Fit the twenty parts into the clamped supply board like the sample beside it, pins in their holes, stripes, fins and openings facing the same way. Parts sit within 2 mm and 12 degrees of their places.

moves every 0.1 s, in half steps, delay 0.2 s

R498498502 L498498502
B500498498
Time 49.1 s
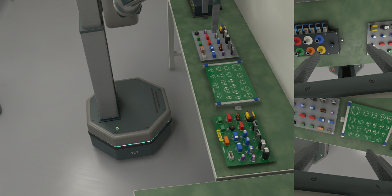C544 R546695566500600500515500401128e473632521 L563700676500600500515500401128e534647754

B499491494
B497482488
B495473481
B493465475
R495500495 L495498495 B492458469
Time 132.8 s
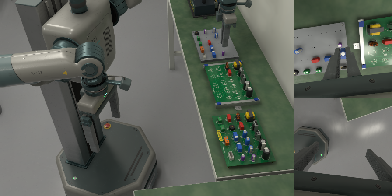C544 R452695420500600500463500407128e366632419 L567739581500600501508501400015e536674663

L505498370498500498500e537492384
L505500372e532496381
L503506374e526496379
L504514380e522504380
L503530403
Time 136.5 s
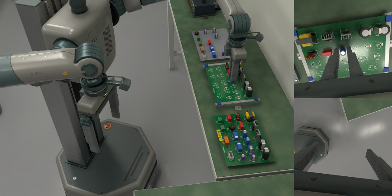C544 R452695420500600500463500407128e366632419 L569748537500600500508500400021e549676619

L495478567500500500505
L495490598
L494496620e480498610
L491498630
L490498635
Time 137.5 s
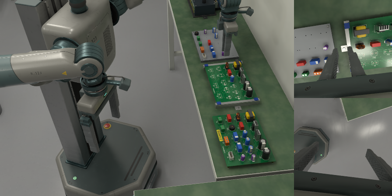C544 R451695420500600500463500407128e366632419 L567743576500600500508500400026e540674654

L490498635
L490498635
L490500635
L492500634
L492498632
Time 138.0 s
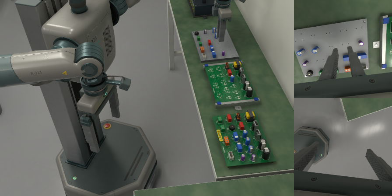C544 R452695421500600500463500407128e366632419 L565743604500600499508499400026e527678677

L491498630
L491504614
L492514588
L494518557
L496518531
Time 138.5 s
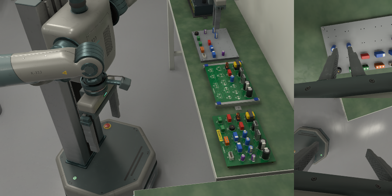C544 R452695421500600500463500407128e366632419 L564743630500600499508499400026e512684695

L498512512
hold
hold
hold
L498506500
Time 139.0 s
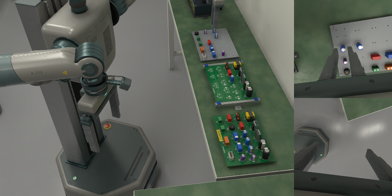C544 R452695421500600500463500407128e367632419 L563746635500600500508500400026e507686699

L498516500
L498522500e502498498
L498524500
L500522500
L498522498
L498518500
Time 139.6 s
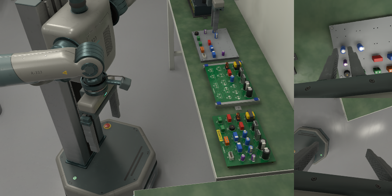C544 R452695421500600500463500407128e367632419 L563750635500600500508500400026e507686699

L498512500
hold
hold
hold
L498498500500500500474
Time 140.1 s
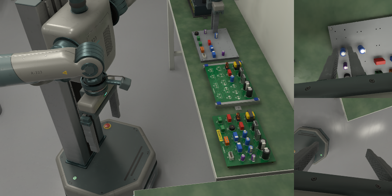C544 R452695421500600500463500407128e366632419 L563753635500600500508500400026e507687699

hold
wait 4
L498490498
L499478494500498500500
L499452476500492498500
L502432451500482500500
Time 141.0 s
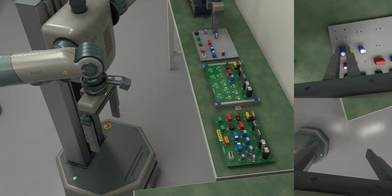C544 R452695421500600500463500407128e367632419 L563753635500600500508500400015e507687699

L503426417500454500500
L505436390500424500500e570452432
L505456374500398500500
L505476372500386500500
L505490374498382500500
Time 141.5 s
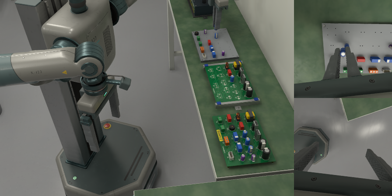C544 R452695421500600500463500407128e367632419 L564742624500600500531500405015e515682692

L505496374498380498500
L505498374498378498500e564470405
L505498370498376498500e561464397
L505498370498376500500
L505498368498374500500
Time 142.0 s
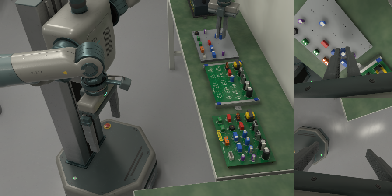C544 R452695421500600500463500407128e366632419 L566739597500600501591500459015e530675673

L507498368500372498500
L506498366500370498500
L506498364500370498500e537472372
L506498362498368498500e531472369
L506498362498370498500e523472368
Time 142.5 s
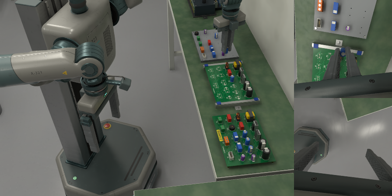C544 R452695420500600500463500407128e366632419 L567739569500600501588500547015e541668649

L506498364498372498500e518480362
L507502372500388498500e510484367
L507508386500414498500
L504520411498446498500
L501536447498472498500
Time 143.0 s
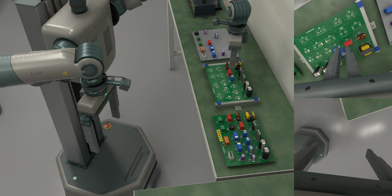C544 R451695420500600500463500407128e366632419 L569739540500600501516500599015e546663622

L499544476
L499538494
L500524500
hold
L498504502
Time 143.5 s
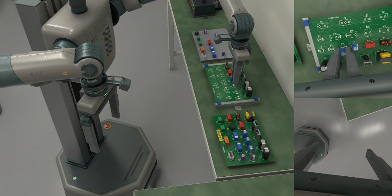C544 R452695420500600500463500407128e366632419 L570746528500600500491500600015e547666610

hold
hold
hold
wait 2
L499498504
hold
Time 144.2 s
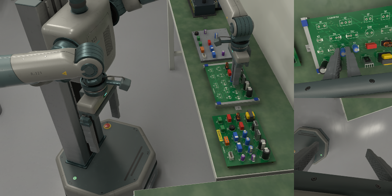C544 R451695420500600500463500407128e366632419 L570747528500600500491500600015e547666609

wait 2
L498502502
L498506502
L498508502
L498506502
L500504502
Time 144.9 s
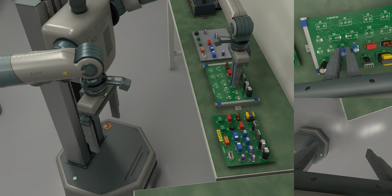C544 R451695420500600500463500407128e366632419 L570748528500600500491500600015e547667610

L498502502
L498502502
L498502502
L501504504
L501506504
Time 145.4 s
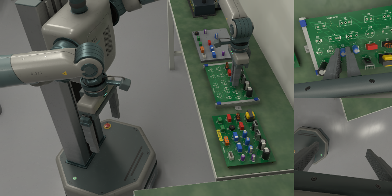C544 R451695420500600500463500407128e366632419 L570749528500600500492500600015e547667610

L500506502
L498506502
hold
L498502502
hold
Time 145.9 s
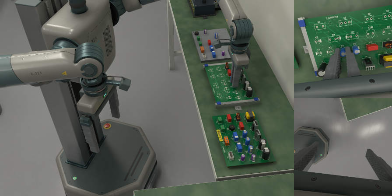C544 R451695420500600500463500407128e366632419 L570751528500600500492500600015e548668610

hold
hold
L498500502500500500510
L498500502500500500506
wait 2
L500496502
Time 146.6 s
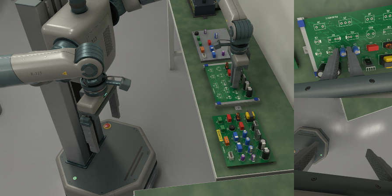C544 R452695420500600500463500407128e366632419 L570751528500600500492500600021e548668609

L500488502
L498478502
L499462504
L499452508
L498458529
L495472553500500500505
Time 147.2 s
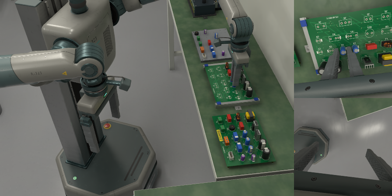C544 R452695420500600500463500407128e366632419 L570747528500600500492500600021e547667610

L494486590
L494492618
L492498638e483494627
L489498647
L489498647
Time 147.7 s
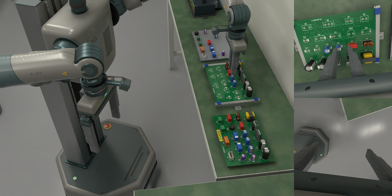C544 R452695420500600500463500407128e366632419 L569743543501600500491500600026e546664622

L489498647
L489500647
L489500647
L489500647
L489498647e439520617
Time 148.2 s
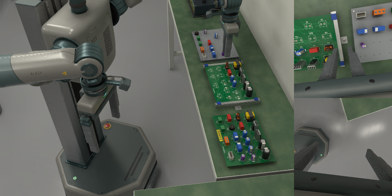C544 R451695420500600500463500407128e366632419 L567743574501600500492500600026e539665651

L489498647
L489498645
L491500642
L490502637
L493508612
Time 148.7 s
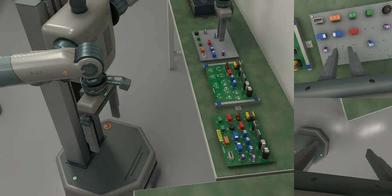C544 R451695421500600500463500407128e366632419 L565743604501600499492501600026e526670677

L493516580
L496518545
L497516521
hold
hold
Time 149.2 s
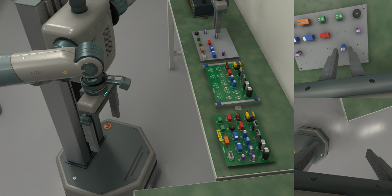C544 R452695421500600500463500407128e366632419 L564745623500600500492500600026e514678692

L498500500
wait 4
L498498498
hold
L498498498
hold
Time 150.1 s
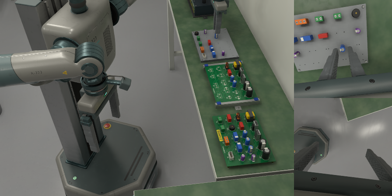C544 R452695421500600500463500407128e366632419 L564746623500600500491500600026e514678692

hold
L498506500
L498516500
L498522500
L498524500
L498524500e504502497
L498520500e502496498
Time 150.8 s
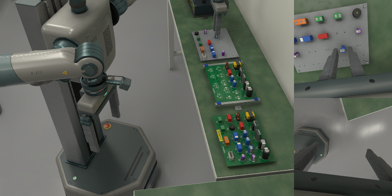C544 R452695421500600500463500407128e366632419 L564748623500600500492500600026e514679692

L498516500e502496498
L498510500e502498498
Le502500498
hold
hold
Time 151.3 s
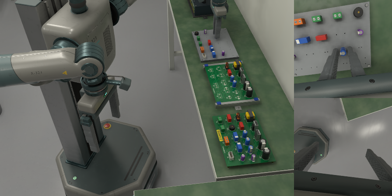C544 R452695421500600500463500407128e366632419 L564753623500600500491500600026e514679692

L498498500500500500474
hold
hold
hold
hold
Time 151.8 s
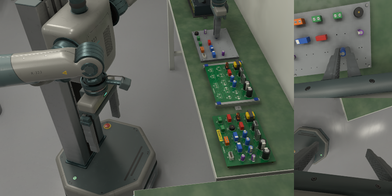C544 R452695421500600500463500407128e366632419 L564753623500600500492500600015e514679692

hold
L498490500
L497478496
L499452478
L502432455
L504426423
L504436397
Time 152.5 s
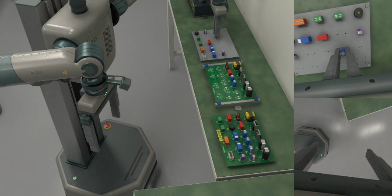C544 R452695421500600500463500407128e366632419 L564750622500600500491500600015e515678691

L504456380
L505476374
L505492372e563464401
L505498372e561468395
L505498372e556470392
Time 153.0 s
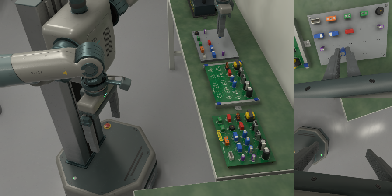C544 R452695420500600500463500407128e367632419 L566739602500600501491499600015e526669677

L505498372e552478390
L507498372e547482387
L505498372e543486383
L505498372e538490380
L505498372e532492379
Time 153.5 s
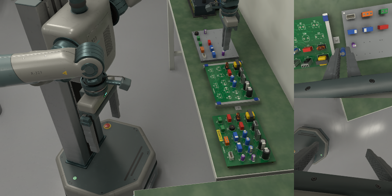C544 R452695420500600500463500407128e366632419 L567739575500600501491499600015e538663654

L505498374e528496377
L505498374e522498376
L505500374e517502375
L507500374e511506373
L506504378e506508376
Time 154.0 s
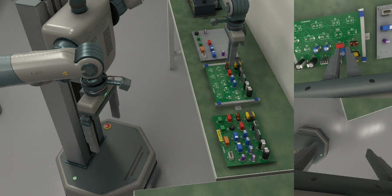C544 R452695420500600500463500407128e366632419 L569739548500600501491499600015e544661628

L505514388
L505528415
L503542445
L501542474
L501530492
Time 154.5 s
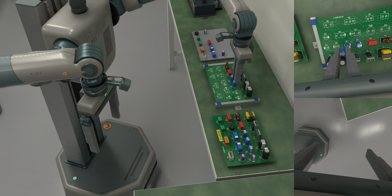C544 R451695420500600500463500407128e366632419 L570741523500600501491499600015e546663604

L500516500
hold
hold
hold
L498498502
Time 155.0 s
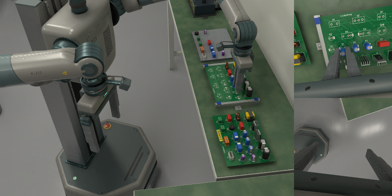C544 R451695420500600500463500407128e366632419 L571747519500600500491500600015e546667600

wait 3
L499498504
hold
hold
L499502504
L499506504
L499508504
L499506504
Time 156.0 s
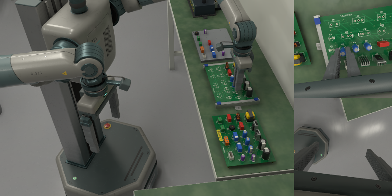C544 R451695420500600500463500407128e366632419 L571747519500600500492500600015e547667600

L499504504
hold
L498502502
L498502502
L500504502
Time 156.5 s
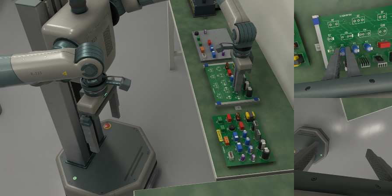C544 R451695420500600500463500407128e366632419 L570749520500600500492500600015e547668601

L500506502
L498508502
L499508504
hold
hold
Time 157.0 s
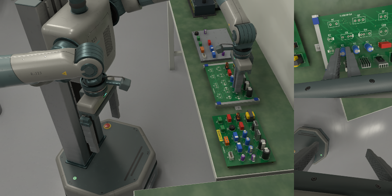C544 R451695420500600500463500407128e366632419 L571750520500600500492500600015e547668601

hold
L499500504500500500510
L499500504500500500506
hold
hold
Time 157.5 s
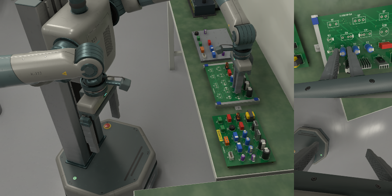C544 R451695420500600500463500407128e366632419 L571751520500600500491500600024e547669601

L498496500
L498490500
L498480502
L499464504
L499454508
L496458527
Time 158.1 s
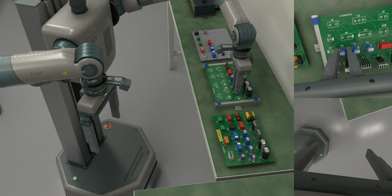C544 R452695420500600500463500407128e366632419 L570750520500600500492500600021e547668601

L491472550500500500503
L485488587
L481496614
L478498634
L476498640
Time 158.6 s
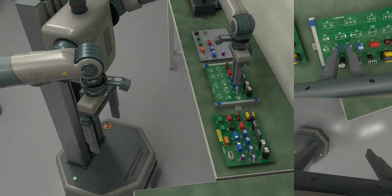C544 R451695420500600500463500407128e366632419 L569743526500600500492500600024e546664608

L474498641e479496632
L476498640e473498631
L474498641
L475498643
L475500643
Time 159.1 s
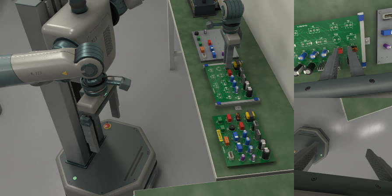C544 R451695420500600500463500407128e366632419 L565743555501600500492501600024e543663637

L476500640
L474500641
L474498641e433524620
L474500641e427528617
L476498640e422534611
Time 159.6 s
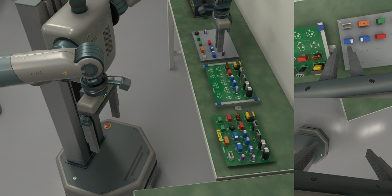C544 R452695420500600500463500407128e366632419 L560743584501600499492501600024e533667665

L474500641e417542606
L474500641e413546601
L476500638
L477502630
L480510606
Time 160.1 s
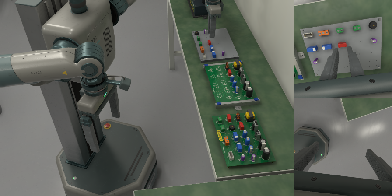C544 R452695421500600500463500407128e366632419 L555743613500600499492501600024e516675689

L486520577
L492522543
L494518519
L497510506
hold
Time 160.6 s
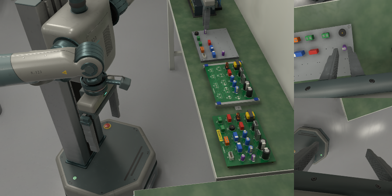C544 R452695421500600500463500407128e367632419 L552746634500600499492501600024e502684702

hold
hold
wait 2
L500498498
L499498496
hold
